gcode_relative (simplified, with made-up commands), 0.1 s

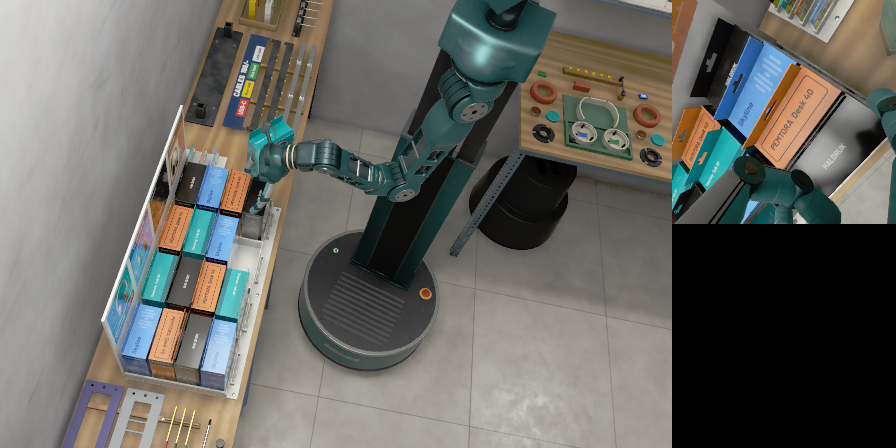R 312 -406 211, 15 -51 -85, -24 81 -53, 112, tips 0 28 101, 71 41 153, -71 41 153. Base. Camera 1162 0 1594, -52 -9 -85, -41 90 15

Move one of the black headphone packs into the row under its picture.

G91 G1 X0.2 Y0.1 Z-10.3 A0.0 B0.0 C0.0 S111.4
M100 (thumb) 0.0 0.1 1.6
